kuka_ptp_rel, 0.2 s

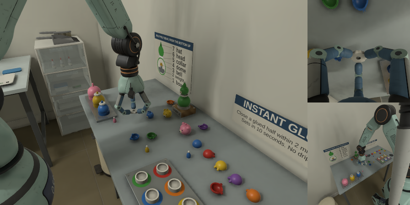R joints -18 21 122 -7 28 -105, 361 122 848, 0 -1 -100, -64 77 -1, 29, tips 0 -23 131, 19 11 131, -20 11 131. Torso joints 239. Base. Camera 145 -501 1239, 38 79 -47, 89 -45 -4

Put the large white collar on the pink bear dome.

PTP_REL {A1 -5.74, A2 -1.34, A3 -0.74, A4 -1.09, A5 2.52, A6 6.48}
GRIP(14.2)
